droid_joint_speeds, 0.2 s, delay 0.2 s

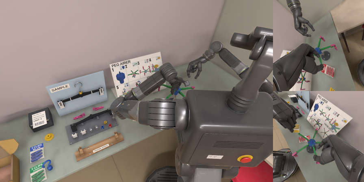R joints 70 19 -55 67 90 -87 -12, 508 -41 1046, -42 6 -91, 45 88 -16, 15, tips 15 26 125, 15 68 125, 6 43 74, -10 40 66, -21 39 59. L joints 41 34 -39 132 48 -95 24, 374 93 1032, 2 2 -100, -76 64 -1, 16, tips 15 -25 124, 15 -69 125, 7 -44 74, -10 -40 66, -21 -39 60. Torso joints 370. Base. Camera -364 306 1709, 73 2 -68, 4 -100 1

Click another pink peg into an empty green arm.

[0.00, 0.00, 0.00, 0.00, 0.00, 0.00, 0.00, 0.85, 0.000, 0.000, 0.000, 0.000, 0.000, 0.000, 0.000, 0.000, 0.000, 0.000, 0.000, 0.000, 0.000, 0.000, 0.000, -0.36, 0.63, 0.58, 0.16, 0.25, 0.14, 0.12, 0.83, 0.000, 0.000, 0.000, 0.000, 0.000, 0.000, 0.000, 0.000, 0.000, 0.000, 0.000, 0.000, 0.000, 0.000, 0.000, 0.000, 0.000, 0.000, 0.00]
